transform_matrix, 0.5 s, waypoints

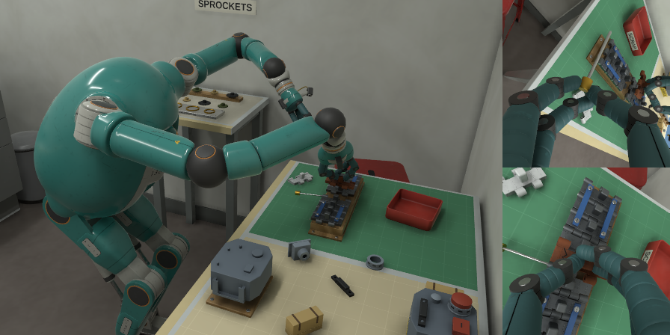R 668 -5 99, 12 55 -83, 90 29 32, 0, tips 0 -10 144, 12 -2 143, -12 13 147. L 545 220 122, 61 -35 -71, 36 -67 65, 0, tips 0 9 145, 12 -13 146, -12 2 144. Base. Camera 738 -1139 675, -24 86 -45, 96 28 2
right matrix: -0.420 0.900 0.119 0.668 0.782 0.292 0.551 -0.005 0.461 0.325 -0.826 0.099; gripper: 0.000; thumb: 0.000 -0.010 0.144; index: 0.012 -0.002 0.143; middle: -0.012 0.013 0.147
left matrix: 0.700 0.362 0.615 0.545 0.654 -0.670 -0.350 0.220 0.285 0.648 -0.707 0.122; gripper: 0.000; thumb: 0.000 0.009 0.145; index: 0.012 -0.013 0.146; middle: -0.012 0.002 0.144
base: 0.000 0.000 0.000

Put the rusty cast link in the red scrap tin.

right matrix: -0.420 0.899 0.119 0.669 0.782 0.292 0.551 -0.005 0.461 0.325 -0.826 0.113; thumb: 0.000 0.000 0.140; index: 0.012 -0.006 0.141; middle: -0.012 0.000 0.142
left matrix: 0.700 0.362 0.615 0.545 0.654 -0.670 -0.350 0.220 0.286 0.648 -0.706 0.122; thumb: 0.000 -0.002 0.140; index: 0.012 0.003 0.139; middle: -0.012 0.007 0.142
